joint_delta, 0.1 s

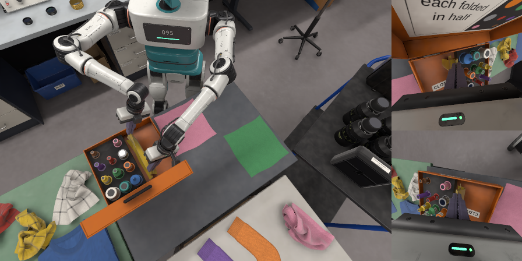R joints 103 21 -104 93 -97 93 -147, 525 -147 966, 23 -31 -92, -55 74 -39, 2. L joints 101 3 -119 44 -51 51 -113, 687 -22 965, 30 -40 -86, 52 -69 50, 2. Torso joints 363. Base. Camera 863 147 1849, -39 1 -92, -8 100 5

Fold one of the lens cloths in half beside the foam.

R486493501502502491513499 L498507489513495507506499
